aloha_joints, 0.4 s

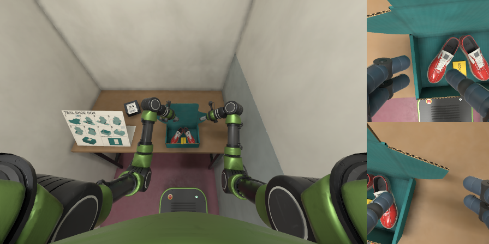R joints 5 10 106 46 -101 69, 596 -165 243, 50 12 -86, 33 -94 6, 78, tips 0 -48 145, 12 47 146, -12 48 147. L joints -8 12 108 38 -101 96, 564 90 251, 30 0 -95, -16 -98 -5, 39, tips 0 29 146, 12 -28 147, -12 -28 147. Torso joints 749. Base. Head 0 57. Camera 103 0 941, 54 0 -84, 0 -100 0
[-0.143, 0.209, 1.880, 0.667, -1.765, 1.675, 0.31, 0.000, 0.029, 0.146, 0.012, -0.028, 0.147, -0.012, -0.028, 0.147, 0.085, 0.168, 1.845, 0.805, -1.765, 1.202, 0.62, 0.000, -0.048, 0.145, 0.012, 0.047, 0.146, -0.012, 0.048, 0.147, 0.749, 0.000, 0.000, 0.000, 0.000, 0.996]

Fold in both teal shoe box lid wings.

[0.086, 0.345, 1.687, 0.868, -1.919, 1.058, 0.31, 0.000, 0.029, 0.146, 0.012, -0.028, 0.147, -0.012, -0.028, 0.147, 0.065, 0.366, 1.652, 0.866, -1.918, 1.027, 0.34, 0.000, -0.030, 0.145, 0.012, 0.028, 0.146, -0.012, 0.029, 0.147, 0.749, 0.000, 0.000, 0.000, -0.001, 0.996]
